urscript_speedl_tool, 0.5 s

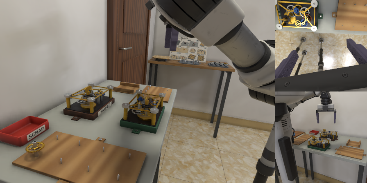R 119 42 644, 0 100 0, 1 0 100, 110. Base. Camera 294, 2 33 94, 100 -6 0

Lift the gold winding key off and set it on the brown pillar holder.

speedl(in_tool([0.119, -0.147, 0.088, 0.00, 0.00, -1.90]), a=5)
rq_move(0)
set_base([0.000, 0.000, 0.000])
